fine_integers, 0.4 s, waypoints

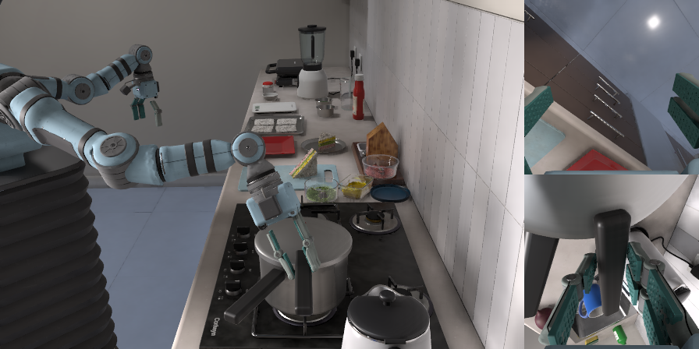R 285 -779 186, 3 -54 -84, 64 -64 43, 34. L 552 211 201, 0 0 -100, 0 100 0, 120. Camera -301 -1368 702, 60 70 -38, 75 -66 -4
28542,-77947,18597,24302,8939,-2234,3369,55215,21115,20108,4,-31404,-12,12000

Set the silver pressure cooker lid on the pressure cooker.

26710,-75219,18550,25474,5995,-3162,17,55211,21212,20098,9,-31415,-2,12000
